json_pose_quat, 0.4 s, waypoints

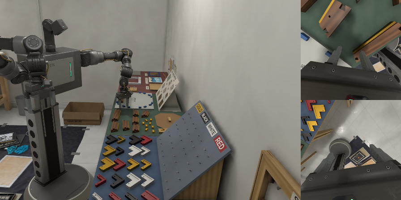R 449 -374 1172, 0 0 -100, 0 -100 0, 110. L 315 437 865, 0 0 -100, -41 -91 0, 56. Base. Camera 1412 -1010 1643, -47 80 -37, 85 52 5
{"right": {"position": [0.449, -0.374, 1.172], "rotation": [0.000, 1.000, 0.000, -0.001], "gripper": 0.110}, "left": {"position": [0.315, 0.437, 0.865], "rotation": [0.001, -0.978, 0.209, 0.001], "gripper": 0.056}, "base": [0.000, 0.000, 0.000]}

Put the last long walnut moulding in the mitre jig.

{"right": {"position": [0.450, -0.374, 1.172]}, "left": {"position": [0.310, 0.365, 0.857], "rotation": [-0.001, -0.889, 0.457, -0.003]}}
